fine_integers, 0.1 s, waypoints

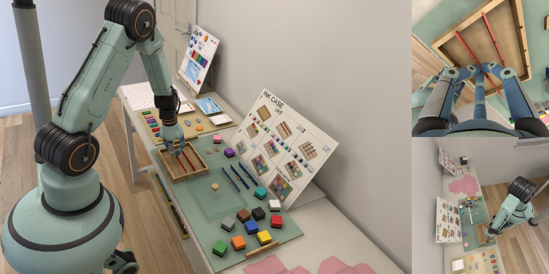R 347 194 52, 8 -6 -99, 49 -86 9, 0, tips 0 -8 145, 9 4 147, -6 2 145. Base. Camera 12 -705 836, 38 71 -59, 90 -44 4
34731,19390,5229,29559,7860,955,0,0,-800,14511,870,440,14674,-588,205,14548,0,0,0

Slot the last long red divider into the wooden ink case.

34985,19444,5186,29559,7863,966,0,0,238,13894,-936,-533,13489,911,-498,13488,40,12,0
